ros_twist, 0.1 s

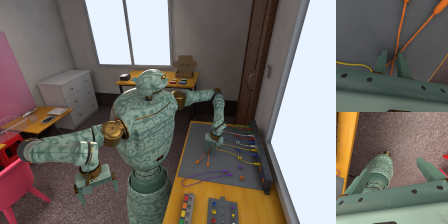R 298 -427 259, 0 1 -100, -36 -93 -1, 110. L 328 298 19, -17 -9 -98, -87 -46 19, 23. Base. Camera 825 -556 860, -63 61 -48, 71 70 -5

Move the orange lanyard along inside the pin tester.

right_twist: {linear: {x: 0.000, y: 0.000, z: 0.000}, angular: {x: 0.00, y: 0.00, z: 0.00}}
right_gripper: {position: 0.110}
left_twist: {linear: {x: 0.000, y: 0.000, z: 0.000}, angular: {x: 0.00, y: 0.00, z: 0.00}}
left_gripper: {position: 0.025}
cmd_vel: {linear: {x: 0.000, y: 0.000}, angular: {z: 0.00}}
